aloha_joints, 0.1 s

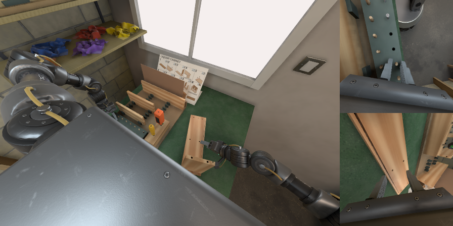R joints 47 31 -87 104 -30 -24 -59, 426 -12 81, 18 66 -73, -23 75 62, 54. L joints 73 83 -127 83 -41 21 -19, 238 612 61, -11 -29 -95, -94 35 0, 22. Torso joints 876. Base. Head 34 55. Camera 110 40 761, 47 32 -82, 56 -83 0
[1.272, 1.451, -2.224, 1.456, -0.724, 0.359, -0.335, 0.20, 0.814, 0.540, -1.515, 1.820, -0.522, -0.422, -1.028, 0.49, 0.876, 0.000, 0.000, 0.000, 0.591, 0.966]

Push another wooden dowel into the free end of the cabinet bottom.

[1.273, 1.452, -2.223, 1.458, -0.727, 0.359, -0.335, 0.00, 0.814, 0.540, -1.515, 1.819, -0.522, -0.422, -1.028, 0.49, 0.876, 0.000, 0.000, 0.000, 0.590, 0.966]
